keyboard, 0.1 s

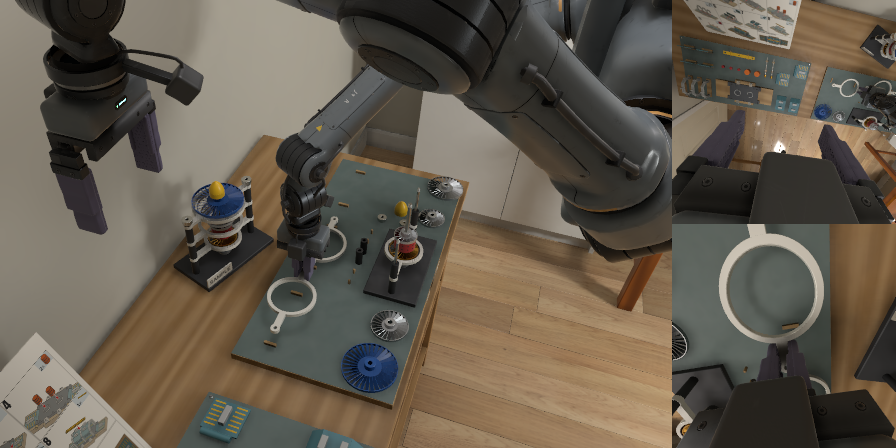R -41 954 888, -1 100 0, -95 -1 32, 12. L -210 417 499, 0 100 0, 32 0 95, 94. Base. Camera 1042, 2 68 73, 100 -3 0

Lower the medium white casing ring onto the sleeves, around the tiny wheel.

R> d13 r17 w7 x12
